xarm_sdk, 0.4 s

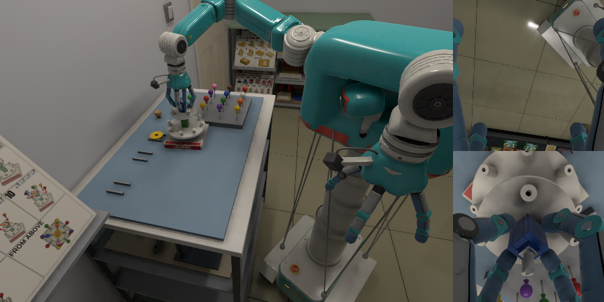R 330 -559 1015, 1 -3 -100, -78 -63 1, 36, tips 0 -25 123, 24 0 123, 0 25 123, -25 0 123. L 429 129 1125, 0 0 -100, 0 -100 0, 126, tips 0 73 123, 73 0 123, 0 -73 123, -73 0 123. Base. Camera 771 155 1473, -52 -57 -64, -72 70 -4
right.set_servo_cartesian([329.9, -558.7, 1014.6, 179.6, -1.6, -51.1])
right.set_gripper_position(246)
right.move_thumb(0.0, -24.7, 122.8)
right.move_index(24.1, 0.0, 122.6)
right.move_middle(0.0, 25.2, 123.2)
right.move_ring(-24.9, 0.0, 122.8)
left.set_servo_cartesian([429.1, 128.6, 1124.9, 180.0, 0.0, 0.0])
left.set_gripper_position(850)
left.move_thumb(0.0, 72.7, 123.1)
left.move_index(72.8, 0.0, 123.1)
left.move_middle(0.0, -72.8, 123.1)
left.move_ring(-72.8, 0.0, 123.1)
base.move(0.0, 0.0, 0.0)

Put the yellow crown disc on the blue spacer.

right.set_servo_cartesian([329.8, -559.3, 1024.8, 179.6, -1.6, -51.2])
right.set_gripper_position(249)
right.move_thumb(0.0, -24.5, 122.7)
right.move_index(25.2, 0.0, 123.2)
right.move_middle(0.0, 25.0, 123.1)
right.move_ring(-24.6, 0.0, 123.2)
left.set_servo_cartesian([429.0, 128.6, 1125.0, 180.0, 0.1, 0.0])
